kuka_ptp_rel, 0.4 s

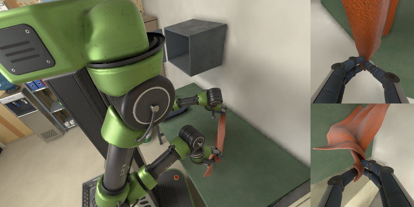R joints -23 -37 140 -10 -96 6, 336 -166 283, 74 9 -67, 63 28 73, 0, tips 0 -6 145, 12 4 146, -12 4 147. L joints -24 0 105 -28 -109 -10, 528 128 241, 65 8 -75, -63 60 -48, 0, tips 0 10 145, 12 -3 146, -12 -4 147. Torso joints 824. Base. Camera 106 -478 935, 2 78 -63, 97 -16 -18

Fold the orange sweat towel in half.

R: PTP_REL {A1 0.66, A2 -0.24, A3 0.21, A4 1.17, A5 2.07, A6 3.56}
L: PTP_REL {A1 2.03, A2 -10.13, A3 11.47, A4 5.54, A5 4.51, A6 7.85}
L: GRIP(0.1)
